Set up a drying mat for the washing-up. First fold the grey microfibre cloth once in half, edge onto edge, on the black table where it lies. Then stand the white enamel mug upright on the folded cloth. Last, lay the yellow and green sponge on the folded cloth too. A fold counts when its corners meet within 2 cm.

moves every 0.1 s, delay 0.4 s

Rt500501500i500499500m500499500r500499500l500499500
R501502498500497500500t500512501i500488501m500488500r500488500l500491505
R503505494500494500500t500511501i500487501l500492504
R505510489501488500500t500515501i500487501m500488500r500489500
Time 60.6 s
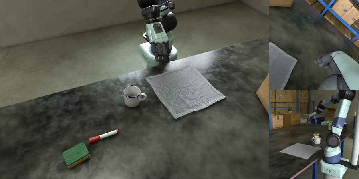C546 R528633436500600500538500408096t515488623i521606624m504606625r487607622l472604602e532557550

R506514485501483500500t500513500i500488500m500488500r500489500l501490504
R508516481500479500500t500513500i500488500m500488500r500488500l500487502e567499434
R509518477499475500500t500512500i500490500m500488500r500488500l500487501e568508421
R510522473499471500500t500512500i500489500m500488500r500488500l500490500e551517417
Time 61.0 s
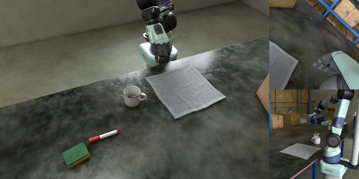C546 R529635434500600501545500411079t515500624i521592625m504595625r488595622l472595607e536556545

R511526470499468499500t500510500i500488500m500488500r500488500l500490499e531523418
R512527470500467499500t500509500i500494500m500489500r500489500l500496500e515526426
R512528470500467499500t500502500i500495500m500495500r500495500l500496500e505528433
R512527470500467500500t500503500m500497500r500497500l500498500e500529440
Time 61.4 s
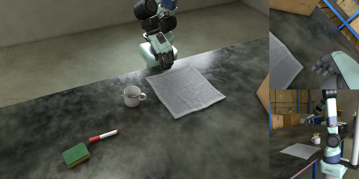C546 R533642425499600500571501429049t515515624i521579626m504580625r488581622l473580609e559558517

R512527469500467500500t500501500i500497500l500497500e497531445
R512526469500467500500t500507499i500495499m500497499e496533449
R512527470500467499500t500501500i500499500m500499500e495534453
R512526470500467499500i500501500e494536456
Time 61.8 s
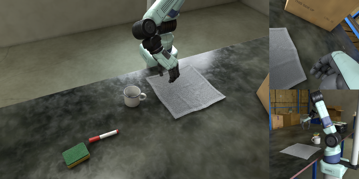C546 R538652414500600500594500466034t515522625i521570626m504570625r488571622l472574609e564568491

R512526471500468500500t500498500m500501500e494537460
R512524473500470500500e495536465
R509519479499476500500e496530473
R506513485499483500500
